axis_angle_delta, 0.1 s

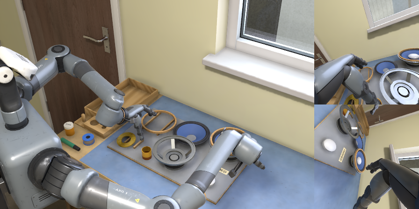R 718 -348 189, 62 -11 -78, 23 97 5, 96, tips 17 -13 122, 29 106 123, 6 107 125, -13 40 67. L 527 30 184, 40 -15 -90, -81 -52 -27, 96, tips 17 13 122, 29 -106 123, 6 -107 125, -13 -39 70. Base. Camera -146 -1007 1193, 46 66 -59, 80 -60 -4

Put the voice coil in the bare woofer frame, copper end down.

right position: 0.0 0.0 0.0; gripper: 8.8; thumb: 0.0 1.0 0.2; index: -0.1 -1.0 0.1; middle: 0.0 -1.1 0.0; ring: 0.0 0.0 0.0
left position: 0.0 0.0 -0.8; rotation: 0.41 0.91 0.00 2.1; gripper: 8.8; thumb: 0.0 -1.0 0.2; index: -0.1 1.0 0.1; middle: 0.0 1.1 0.0; ring: 0.0 -0.1 -0.4
base: 0.0 0.0 0.0
